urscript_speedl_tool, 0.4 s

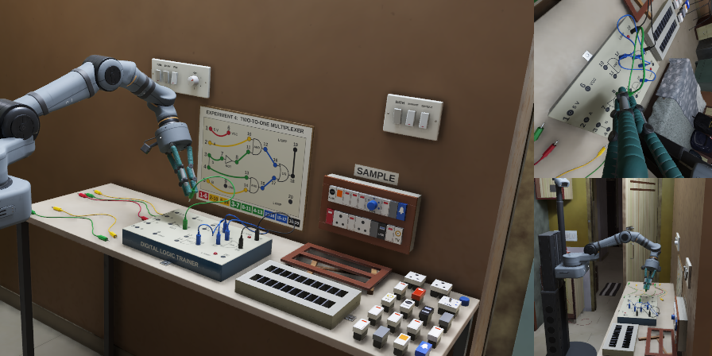R -188 529 1619, 38 80 -46, 69 -58 -44, 15. Base. Camera 682, 2 28 96, 100 -7 0

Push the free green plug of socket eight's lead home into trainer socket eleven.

speedl(in_tool([0.015, 0.061, 0.094, -0.48, -0.07, 0.07]), a=5)
rq_move(255)
set_base([0.000, 0.000, 0.000])
